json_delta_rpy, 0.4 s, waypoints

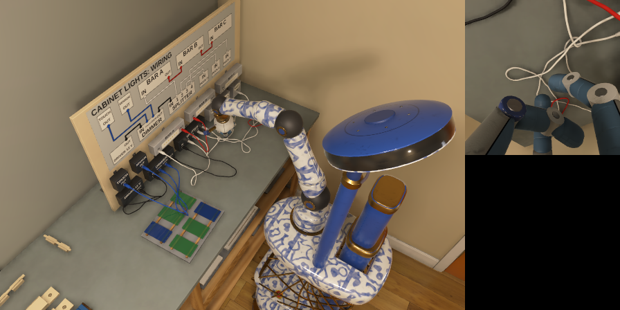R 558 -100 148, 12 -29 -95, 62 -73 29, 23, tips 0 28 102, 13 8 147, -13 8 147. Base. Camera -142 849 1360, 38 -54 -76, -82 -57 0

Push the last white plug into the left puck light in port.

{"arm": {"position": {"x": 0.2, "y": -0.3, "z": 0.8}, "rotation": {"roll": 0.1, "pitch": 0.0, "yaw": 0.0}, "thumb": {"thumb_x": 0.0, "thumb_y": 0.0, "thumb_z": -0.2}, "index": {"index_x": -0.6, "index_y": 0.5, "index_z": 0.0}, "middle": {"middle_x": 0.4, "middle_y": 0.5, "middle_z": -0.2}}, "base": {"forward": 2.8, "left": -100.8, "turn_left": 0.0}}
